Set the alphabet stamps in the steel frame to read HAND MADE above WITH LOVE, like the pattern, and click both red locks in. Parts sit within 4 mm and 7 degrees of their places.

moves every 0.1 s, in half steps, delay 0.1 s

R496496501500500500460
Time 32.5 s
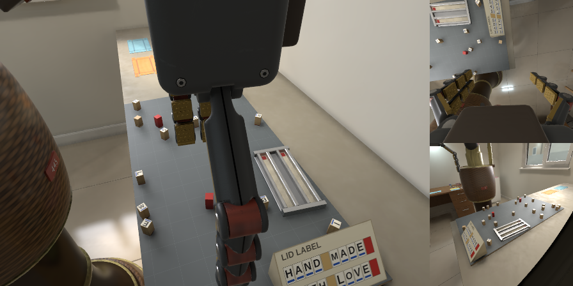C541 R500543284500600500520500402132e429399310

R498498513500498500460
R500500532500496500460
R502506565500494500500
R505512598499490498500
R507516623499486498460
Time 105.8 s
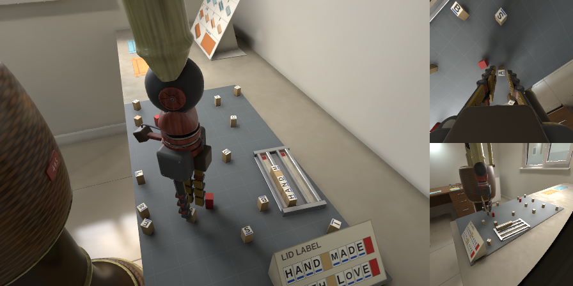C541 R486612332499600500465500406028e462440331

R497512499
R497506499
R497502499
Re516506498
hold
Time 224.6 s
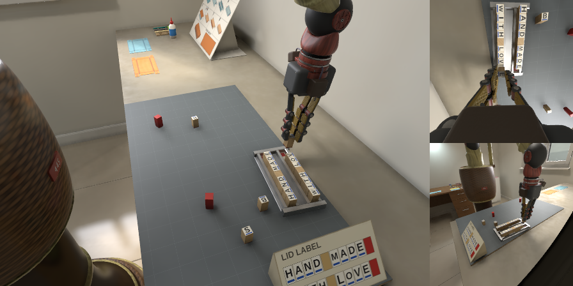C541 R548603380492600498403492476017e477462358

hold
R497496499
hold
hold
hold
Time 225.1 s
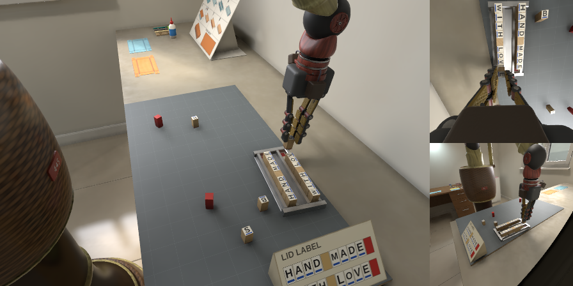C541 R548603380493600498403493478017e477463358

R499508498
R497518497
R497528497
R501526496
R501522496
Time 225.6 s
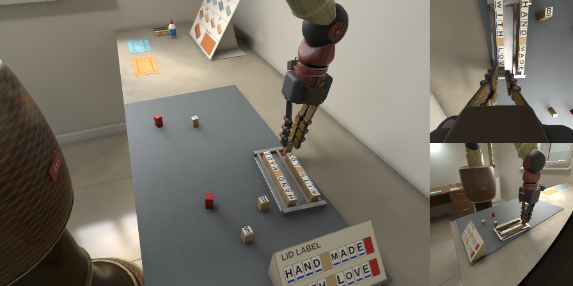C541 R548608380493600498403492478017e478466358

R499516496
R497512499
R497510497
R496510495501500496500
R496504495502500493500
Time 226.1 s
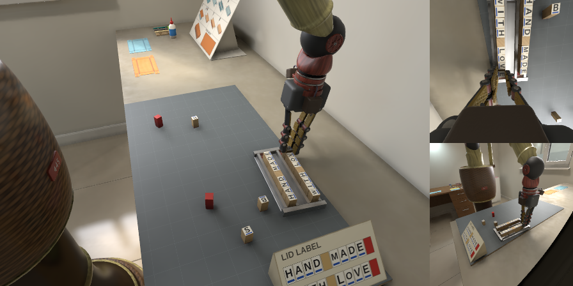C541 R548613379493600498403492478017e479470358

R496500495504500492500
R497498497502500495500
hold
hold
R499496498500500500510
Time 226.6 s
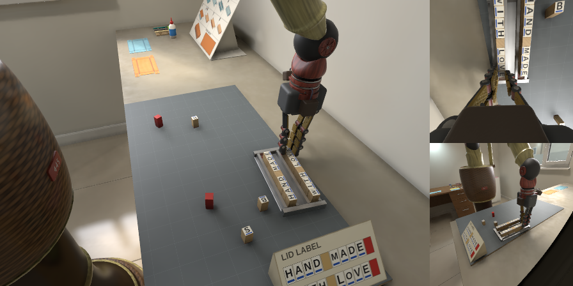C541 R547614379497600499403497478017e478468358

hold
hold
hold
hold
hold
hold
